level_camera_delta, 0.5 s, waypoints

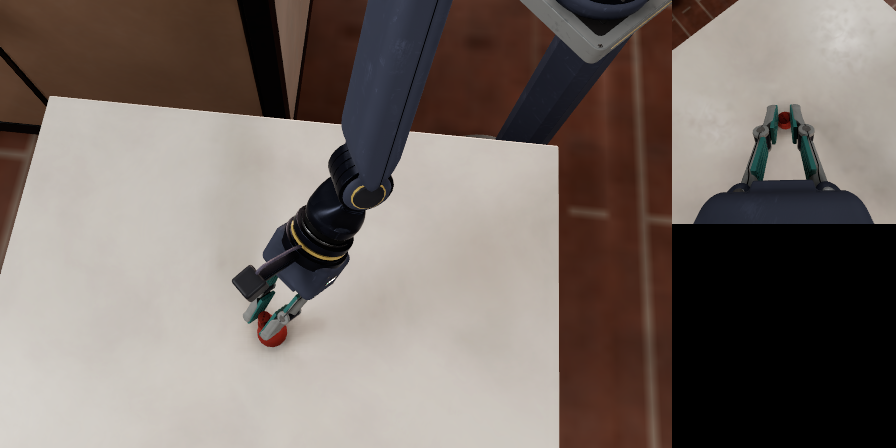R -76 709 114, -45 77 -45, -71 0 70, 15. Camera 1600, 1 95 30, 100 -1 0

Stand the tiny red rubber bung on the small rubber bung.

R499505499500500500519
